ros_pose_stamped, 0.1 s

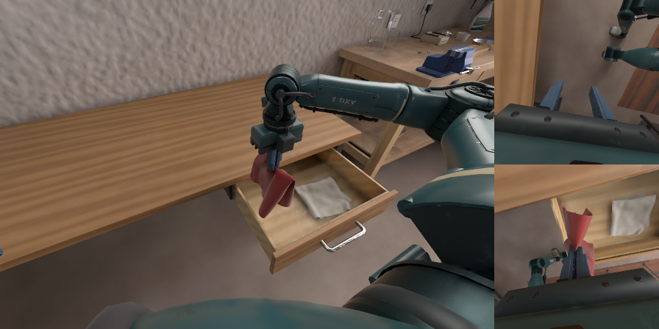R 422 -290 927, 1 0 -100, -2 -100 0, 4. L 407 249 962, 0 -10 -100, -100 0 0, 50. Base. Head -29 43. Camera 102 -40 1303, 64 -35 -68, -48 -88 0
right_pose: {position: {x: 0.4216, y: -0.2895, z: 0.9269}, orientation: {x: 1.000, y: -0.012, z: 0.007, w: 0.002}}
right_gripper: {position: 0.0035}
left_pose: {position: {x: 0.4072, y: 0.2495, z: 0.9617}, orientation: {x: 0.708, y: -0.705, z: 0.034, w: 0.035}}
left_gripper: {position: 0.0503}
base: {forward: 0.0000, left: 0.0000, turn_left: 0.000}
head: {pan: -0.499, tilt: 0.752}

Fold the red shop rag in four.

right_pose: {position: {x: 0.4216, y: -0.2896, z: 0.9270}, orientation: {x: 1.000, y: -0.012, z: 0.007, w: 0.002}}
right_gripper: {position: 0.0052}
left_pose: {position: {x: 0.4074, y: 0.2496, z: 0.9616}, orientation: {x: 0.708, y: -0.705, z: 0.034, w: 0.035}}
